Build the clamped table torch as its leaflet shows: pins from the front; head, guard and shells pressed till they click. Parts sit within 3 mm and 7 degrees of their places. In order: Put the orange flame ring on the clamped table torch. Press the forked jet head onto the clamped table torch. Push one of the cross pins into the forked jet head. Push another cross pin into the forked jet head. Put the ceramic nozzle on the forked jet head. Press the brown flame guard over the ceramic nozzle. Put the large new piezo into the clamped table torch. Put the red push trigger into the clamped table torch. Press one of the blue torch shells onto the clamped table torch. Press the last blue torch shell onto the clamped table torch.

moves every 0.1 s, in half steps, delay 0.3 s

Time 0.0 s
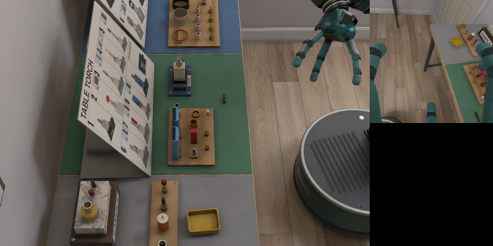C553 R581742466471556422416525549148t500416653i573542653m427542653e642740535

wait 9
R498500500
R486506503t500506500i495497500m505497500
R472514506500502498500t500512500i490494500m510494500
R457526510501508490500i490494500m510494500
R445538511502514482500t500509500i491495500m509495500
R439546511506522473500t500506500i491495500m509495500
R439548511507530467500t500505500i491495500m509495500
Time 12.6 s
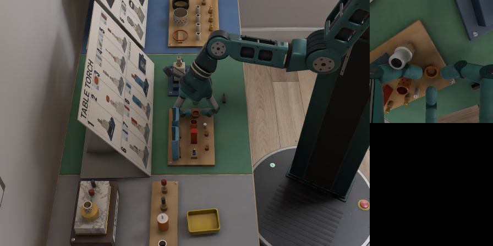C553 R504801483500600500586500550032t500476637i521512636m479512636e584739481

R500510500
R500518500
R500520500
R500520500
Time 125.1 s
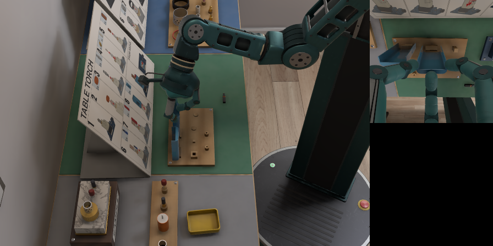C553 R493776465500600500548500587029t500468652i529517652m503498638e567732479

R500496502500498500500i467482484m498501501
R497482514500494504500i468482484
R493466531501484508500t500526489i467482483m500500499
R488462545502462518500
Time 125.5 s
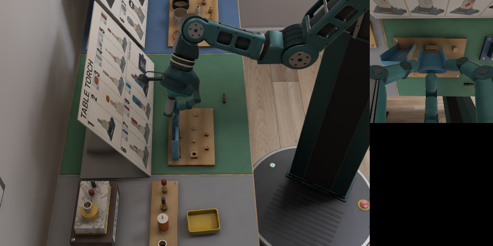C553 R493776465500600500548500588029t500468652i529517652m499501640e566732479

R487466553504440528500i466482482m501500499
R488474551511430537500t500528488i465481481m501500500
R492482543518430543500t500529487i463480479m502499499
R495486535526434546500i463480479
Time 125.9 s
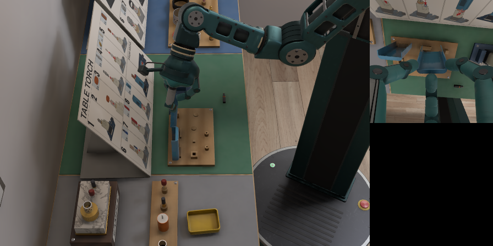C553 R491770472490600500530503595028t500468652i529517652m499501639e565731483

R497488530532438547500i464480480m501500500
R496490528538440547500t500528488i464481481m499500501
R494490529546442544500t500527489i465481482m498501502
R493488529552444540500t500526489i466482482
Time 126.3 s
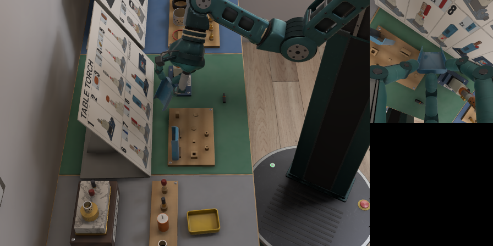C553 R489765482458591502480489597028t500468652i529517652m500500639e571734485

R493488529557446533500i466482482m498501501
R493488529564448524500i467483483m498501501
R493488529568452516500t500525490i467483484
R491488529571452508500i467483483m499501501
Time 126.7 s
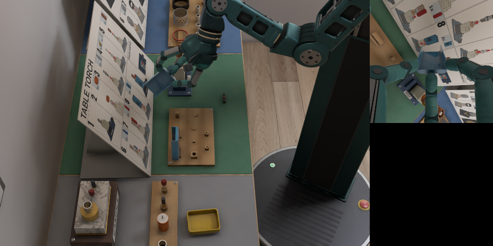C553 R486762489428569506451443566028t500468652i529517652m499500640e579737484

R491486531570454502500t500526489i465482482m501500500
R491484531570454492500t500527489i465482482
R489484533569454482500i465482482
R487486535568454474500i465482482
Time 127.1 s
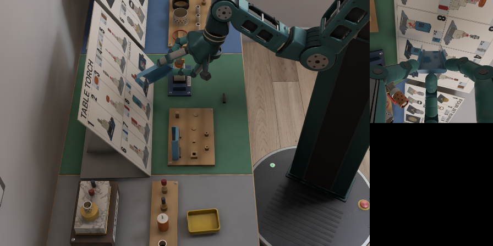C553 R485760495420559510442420517029t500468652i529517652m499501640e580738482

R487484537563452468500t500526489i466482482m500501500
R485486539555452459500i466483483m498501501
R486490541546452450500t500525490i467483483
R486496541531452439500i467483483
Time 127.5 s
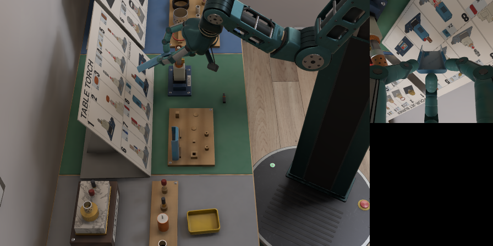C553 R482756503426566513437440451028t500468652i529517652m499500640e573735481

R486506541518456432500t500526489i466483482m500500501
R487514535504466435500t500527489i465482482m501500500
R490522525495476440500i464482481m501499499
R494528519491486449500i465482482
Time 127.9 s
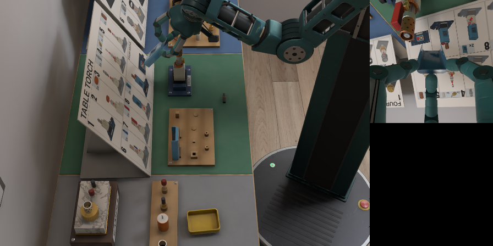C553 R480756511450586511443477421029t500468652i529517652m498501640e557726484

R497536514490492459500t500526489i465483482
R505546508491496471500i466483482m499501501
R508558503495500486500i466483482
R508556499i465483482
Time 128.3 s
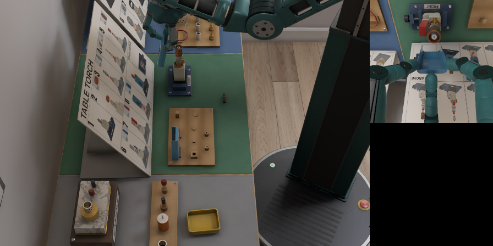C553 R479762516489599503451497413028t500468652i529517652m499500640e540709489

R506534499500500500500i465483482
R502512498i465483482m500500501
R500502500i465483482m500501500
Ri465483482
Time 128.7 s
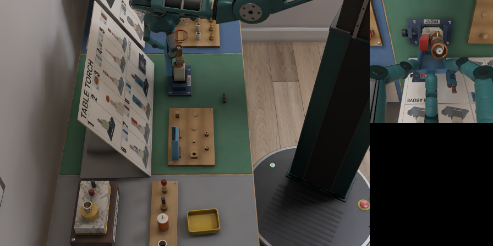C553 R481772517498600499451498413028t500468652i529517652m499501640e537705490

Ri465483482
Ri465483482
R506500499500500498500t500527489i464483481
R518502498501500492500i464482481m501500500
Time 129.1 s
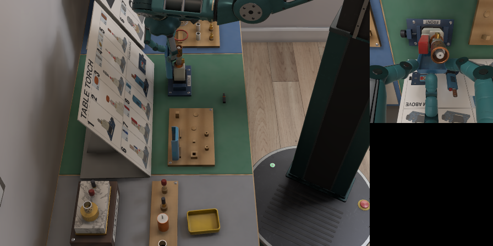C553 R481773517498600499452498412028t500468652i529517652m499501640e537705490

R524504498501502488500i464482481
R522504498i464483481
R516502501500500498500i464483481
R512504501i465483482m499501501
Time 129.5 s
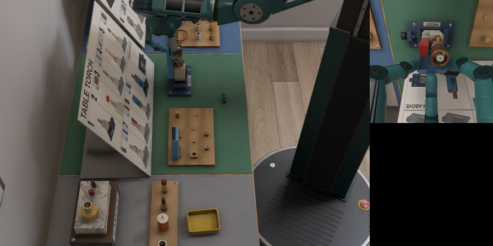C553 R484774517503600500451501413028t500468652i529517652m499500640e537705490

R506504501t500526489i465484482
R502506500i465484483
R502508500i466484483m498502502
R502510500i465484483m498501502
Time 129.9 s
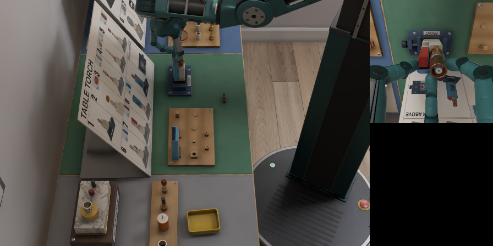C553 R486774517504600499451501413028t500468652i529517652m500500639e540708490

R502508500i465484482
R500504500i465483482
Ri465484482
Ri465484482m499501501
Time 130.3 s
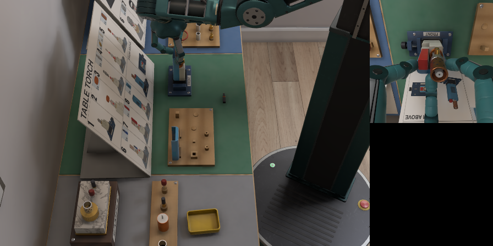C553 R486776517504600499451501413028t500468652i529517652m499500639e539708490

Ri465484482m499501501
R502502500i465484482m499501501
R502508500i465483482m499502501
R502514500i464483482m499502501
R502520498t500527488i464483481m500501501
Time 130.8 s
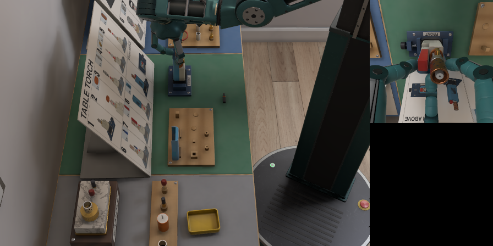C553 R486777517504600499451501413028t500468652i529517652m500500639e539708490

R502526498t500528488i463482480m501501501
R502532500t500529487i462482479m501501501
R504534498t500530486i462478478m502499500
R504534498t500531486
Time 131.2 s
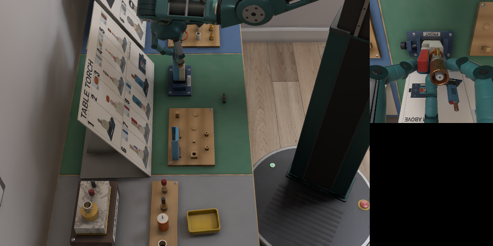C553 R486777517504600500451502413027t500468652i529517652m500500638e538706490

Rt500532485i461477477m502499500
Ri460477476m502499500
hold
hold
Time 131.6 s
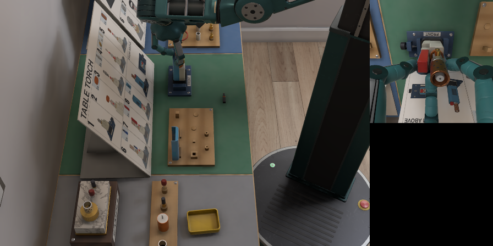C553 R486778517504600500451502413028t500468651i529517651m501499637e537705490

R504518498
R504506498
R502500498
R504498500t500531486i462478477m499500501
R504498500t500529487i463479479m498501502
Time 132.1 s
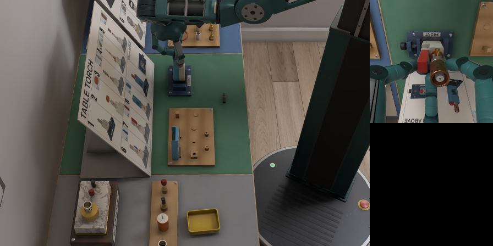C553 R486777517504600500451502413029t500468652i529517652m502499637e538706490

Ri464479480m497502503
Rt500528488i465480481m497502503
Rt500527488
Rt500521492i473484488m498501502
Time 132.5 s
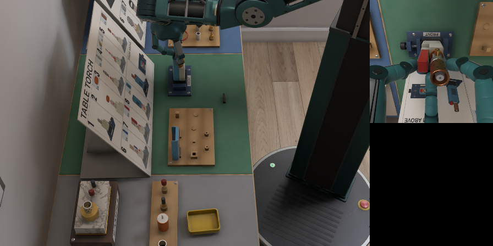C553 R486777517504600500451502413029t500468652i529517652m502499638e539708490

Rt500507498i490494497m499500500
Rt500499500i500500501
Rt500499500i501500500
Rt500499500i501501500m498501501
Rt500499499i501501499
Rt500495499i504502499m490506504
Rt500492500i506504500m474515511
Rm462522513
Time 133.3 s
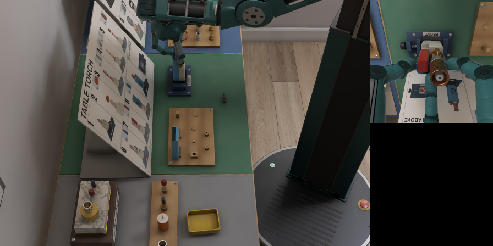C553 R486777517504600499451501413032t500465652i532518653m501500638e539708490

Rt500498501i502501500m460523512
R498498498t500502501i498499500m483510505
R500490500i497498500m498501501
R500480500t500502500
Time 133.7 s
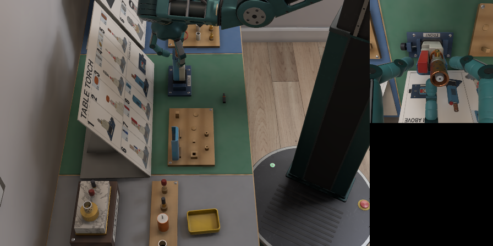C553 R487777517504600499451502413060t500458652i537522653m474515650e539708490

R502472500
R500468500
R500478500
hold
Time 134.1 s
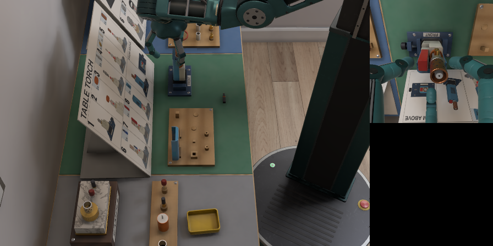C553 R486774517504600499451502413063t500460653i535520652m465520652e540709490

hold
hold
R500474498
R502450496500500504500t500504499i495497499m505497499
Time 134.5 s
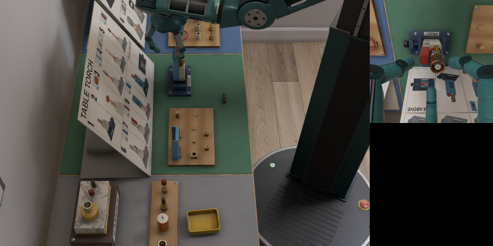C553 R486771517504600499451502413062t500461652i534520652m466520652e540709490

R501452492506500518500t500501500i499499500m501499500
R505470486511498531500t500505499i494497499m505497499
R509478469512494541500t500499501i501501501m498501501
R514480451512490543500
